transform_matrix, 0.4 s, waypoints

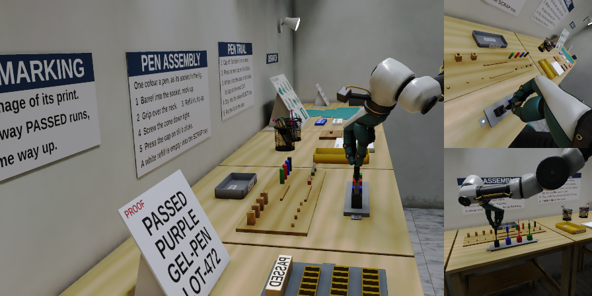R 548 -281 131, 0 0 -100, -41 -91 0, 1, tips 15 39 124, 24 54 125, 6 56 125, -10 42 56, -22 42 51. Base. Camera 1478 355 394, -62 -76 -20, -77 64 -5
matrix: 0.912 -0.409 -0.002 0.548 -0.409 -0.912 -0.001 -0.281 -0.002 0.002 -1.000 0.131; gripper: 0.001; thumb: 0.015 0.039 0.124; index: 0.024 0.054 0.125; middle: 0.006 0.056 0.125; ring: -0.010 0.042 0.056; little: -0.022 0.042 0.051
base: 0.000 0.000 0.000

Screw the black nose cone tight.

matrix: 1.000 0.031 -0.004 0.549 0.031 -1.000 -0.001 -0.281 -0.004 0.001 -1.000 0.130; gripper: 0.003; thumb: 0.015 0.036 0.124; index: 0.024 0.056 0.125; middle: 0.006 0.058 0.125; ring: -0.010 0.042 0.057; little: -0.021 0.042 0.051
